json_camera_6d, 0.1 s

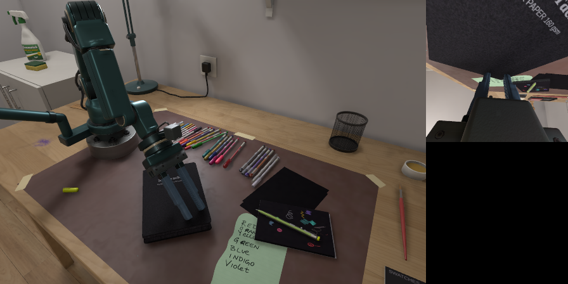R -41 139 503, 50 86 -3, 72 -40 57, 24. Camera 434, -2 -83 -56
{"arm": {"position": [-0.041, 0.139, 0.503], "rotation": [-0.478, 0.307, 0.823, 0.721, -0.398, 0.567], "gripper": 0.024}}

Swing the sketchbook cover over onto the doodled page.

{"arm": {"position": [-0.062, 0.152, 0.492], "rotation": [-0.434, 0.269, 0.859, 0.782, -0.361, 0.508], "gripper": 0.024}}
